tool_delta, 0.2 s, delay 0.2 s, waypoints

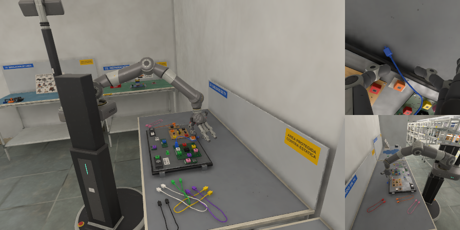R 145 691 1350, 4 100 -5, 63 -7 -78, 54, tips 0 -40 163, 30 124 157, 0 38 165, -30 122 160. Base. Camera 739, -2 36 93, 100 6 0

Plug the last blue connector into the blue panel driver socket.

R500500500500499500501t500500499i500501499m500500500r500504496 B500500500
